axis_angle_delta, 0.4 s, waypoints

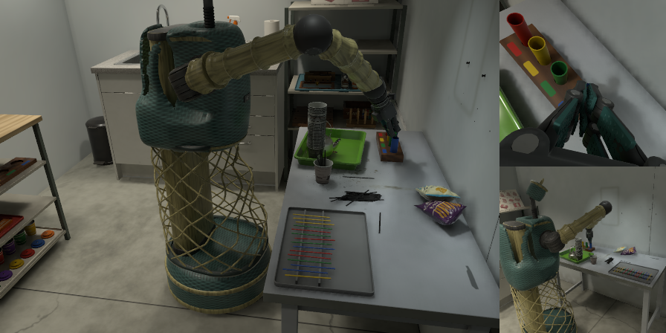R 778 176 134, 37 37 -85, 71 -70 0, 3. Base. Camera 874 -1502 778, -37 82 -45, 92 39 -4

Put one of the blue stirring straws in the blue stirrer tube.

position: -0.1 0.0 0.0; gripper: 0.8
base: 0.0 0.0 0.0
